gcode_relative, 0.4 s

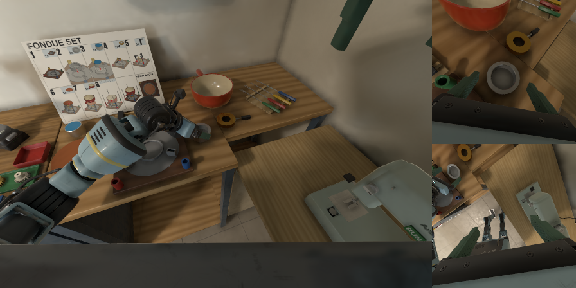R 377 -212 421, 0 0 -100, 0 -100 0, 110. L 589 70 52, 49 -43 -76, -65 -76 1, 103. Base. Camera 155 -1 494, 63 0 -77, -1 -100 0

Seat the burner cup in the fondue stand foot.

T2 G91 G1 X13.5 Y-12.7 Z-21.9
